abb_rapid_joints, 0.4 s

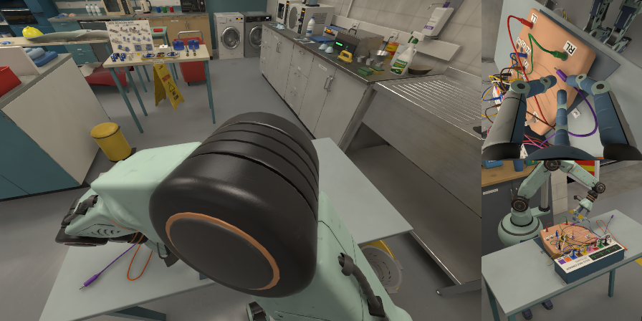R joints -57 27 98 -30 91 -21, 265 249 96, 2 -71 -71, -3 71 -71, 20, tips 0 -18 146, 15 9 146, -15 9 147. Torso joints 186. Base. Head -13 46. Camera 56 192 587, 68 -16 -72, -22 -97 0
MoveAbsJ [-57.1,27.0,98.2,-30.4,91.0,-20.8], vmax, fine, tool0;
g_MoveTo 19.6;
Set_thumb [0.0,-18.1,146.5];
Set_index [15.4,8.6,146.5];
Set_middle [-15.2,8.9,146.7];
Set_torso [185.8];
Set_base [0.0,0.0,0.0];
Set_head [-12.9,45.8];

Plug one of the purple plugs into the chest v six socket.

MoveAbsJ [-55.5,26.9,102.4,-31.8,87.2,-20.2], vmax, fine, tool0;
g_MoveTo 19.9;
Set_thumb [0.0,-18.2,146.5];
Set_index [15.7,8.8,146.6];
Set_middle [-15.5,9.0,146.8];
Set_head [-12.8,45.8];
